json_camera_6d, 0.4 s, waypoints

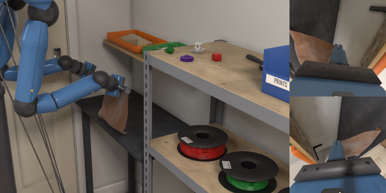R -87 -28 1920, 43 19 88, -25 96 -9, 0. L -216 -93 2123, 75 31 59, 43 -90 -7, 2. Base. Camera 899, 0 -93 -36
{"right": {"position": [-0.087, -0.028, 1.920], "rotation": [0.868, 0.180, -0.463, -0.248, 0.965, -0.090], "gripper": 0.000}, "left": {"position": [-0.216, -0.093, 2.123], "rotation": [-0.511, -0.307, 0.803, 0.428, -0.901, -0.073], "gripper": 0.002}, "base": [0.000, 0.000, 0.000]}

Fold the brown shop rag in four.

{"right": {"position": [-0.058, -0.018, 1.942], "rotation": [0.868, 0.179, -0.464, -0.247, 0.965, -0.091], "gripper": 0.000}, "left": {"position": [-0.186, -0.085, 2.145], "rotation": [-0.510, -0.308, 0.803, 0.428, -0.901, -0.074], "gripper": 0.000}, "base": [0.000, 0.000, 0.000]}
